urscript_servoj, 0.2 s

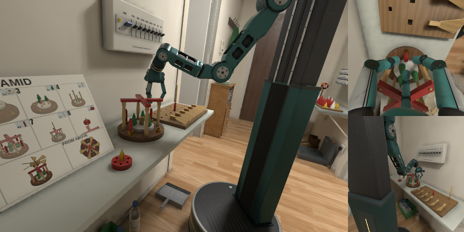R joints 10 23 87 -30 -84 -132, 533 -134 900, 1 0 -100, -47 88 0, 34, tips 0 -25 152, 22 13 152, -22 13 152. Torso joints 738. Base. Camera 605 722 1112, -20 -92 -32, -98 18 9
servoj([0.1734, 0.4066, 1.5194, -0.5298, -1.4626, -2.2997])
rq_move(197)
set_thumb([0.000, -0.025, 0.152])
set_index([0.022, 0.013, 0.152])
set_middle([-0.022, 0.013, 0.152])
set_torso([0.738])
set_base([0.000, 0.000, 0.0000])

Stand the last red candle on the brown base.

servoj([0.2570, 0.3794, 1.6684, -0.4927, -1.5371, -2.4152])
set_middle([-0.022, 0.013, 0.151])
